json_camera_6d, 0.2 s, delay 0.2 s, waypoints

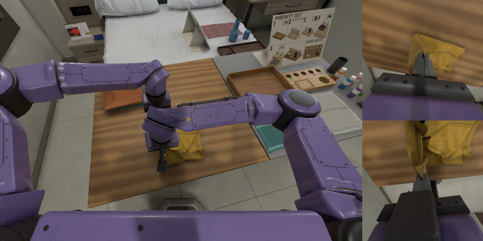R -67 104 554, -9 48 87, 97 -17 20, 4. L -94 -12 629, -6 58 81, 97 -17 19, 5. Base. Head 0 57. Camera 677, 0 -54 -84
{"right": {"position": [-0.067, 0.104, 0.554], "rotation": [-0.244, -0.861, 0.446, 0.965, -0.172, 0.196], "gripper": 0.004}, "left": {"position": [-0.094, -0.012, 0.629], "rotation": [-0.250, -0.796, 0.551, 0.966, -0.170, 0.193], "gripper": 0.005}, "base": [0.000, 0.000, 0.000], "head": [-0.001, 0.999]}

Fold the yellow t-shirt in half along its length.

{"right": {"position": [-0.007, 0.105, 0.577], "rotation": [-0.239, -0.858, 0.454, 0.959, -0.137, 0.246], "gripper": 0.003}, "left": {"position": [-0.028, -0.013, 0.652], "rotation": [-0.253, -0.803, 0.539, 0.959, -0.135, 0.248], "gripper": 0.002}, "base": [0.000, 0.000, 0.000], "head": [-0.014, 0.983]}
